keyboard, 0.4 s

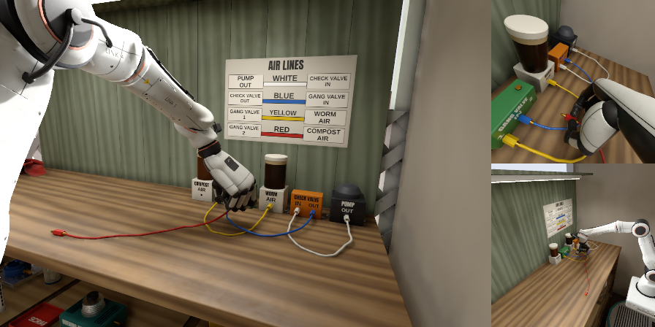R -30 287 754, -10 94 34, 92 22 -32, 0, tips 25 51 155, 27 78 157, 9 64 89, -15 61 80, -31 59 72. Base. Camera 329, 1 19 98, 100 -4 0

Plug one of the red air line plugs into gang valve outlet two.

> thumb -1 -10 7 index -2 10 7 middle 0 1 -1 little -1 1 -1
